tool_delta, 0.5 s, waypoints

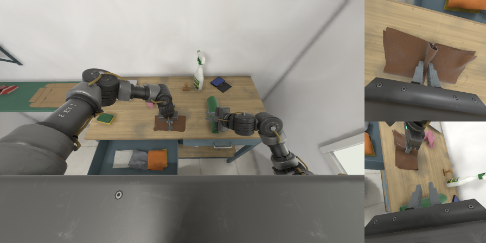R 139 544 364, -51 61 61, -1 -71 71, 18. L -81 697 417, 0 98 18, -100 0 2, 11. Base. Head 0 59. Camera 1572, 0 86 52, 100 0 0

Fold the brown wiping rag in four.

R500499500 L492500450499501500495 B500500500 E501499
